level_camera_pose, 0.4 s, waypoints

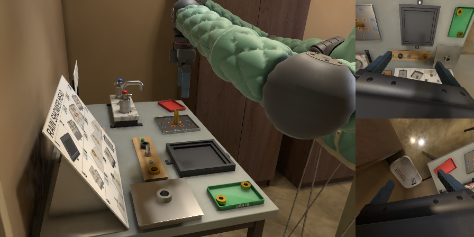R 101 202 1554, 1 100 -4, 7 -4 -100, 110. L 27 241 838, 0 100 0, 9 0 -100, 110. Base. Camera 493, 2 38 92, 100 -5 0
R525551638501600496507496400110 L507560459500600500509500400110 B500500500

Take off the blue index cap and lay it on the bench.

R511564632502599489509489401110
